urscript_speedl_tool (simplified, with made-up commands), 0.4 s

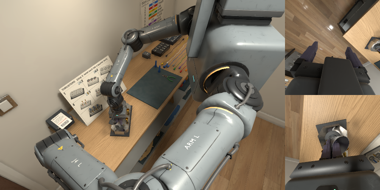R -138 862 555, 0 100 1, -100 0 4, 9. L -219 682 171, 0 100 0, 7 0 100, 94. Base. Camera 951, 0 74 67, 100 0 0

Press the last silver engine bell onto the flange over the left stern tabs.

right: speedl(in_tool([-0.002, -0.002, -0.035, 0.00, 0.00, 0.00]), a=5)
right: rq_move(255)
left: speedl(in_tool([0.000, 0.000, 0.000, 0.00, 0.00, 0.00]), a=5)
left: rq_move(0)
set_base([0.000, 0.000, 0.000])
